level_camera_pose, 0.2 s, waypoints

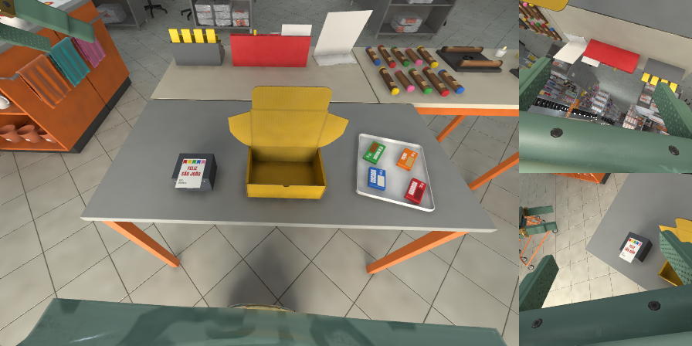R 48 -1 302, -71 55 45, 68 35 65, 110. L -282 118 324, 43 62 66, -90 25 35, 110. Base. Camera 605, 0 81 59, 100 0 0
R512500325429555545568535565110 L430530331543562566410525535110 B500500500

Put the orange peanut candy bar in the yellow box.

L429529331 B517490525
